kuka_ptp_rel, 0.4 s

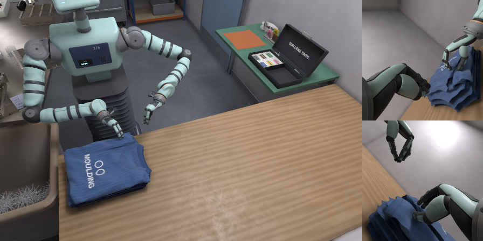R joints 54 29 -77 111 -8 -83 113, 488 41 98, 67 24 -71, 66 24 71, 17, tips 13 24 104, 18 53 106, 3 54 105. L joints 21 67 -30 121 62 -14 8, 480 179 146, 45 -45 -77, -54 54 -64, 0, tips 12 -35 103, 19 -41 105, 3 -40 105. Torso joints 246. Base. Camera 1205 66 985, -61 25 -75, 35 94 3

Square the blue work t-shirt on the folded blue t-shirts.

R: PTP_REL {A1 0.30, A2 -0.35, A3 -0.08, A4 -1.63, A5 -0.56, A6 1.24, A7 0.31}
R: GRIP(3.9)
R: SET_thumb({thumb_x 0.1, thumb_y 3.1, thumb_z 0.1})
R: SET_index({index_x 0.0, index_y -6.8, index_z 0.2})
R: SET_middle({middle_x 0.0, middle_y -5.7, middle_z 0.1})
L: PTP_REL {A1 -0.02, A2 0.02, A3 0.07, A4 0.05, A5 0.00, A6 -0.04, A7 0.05}
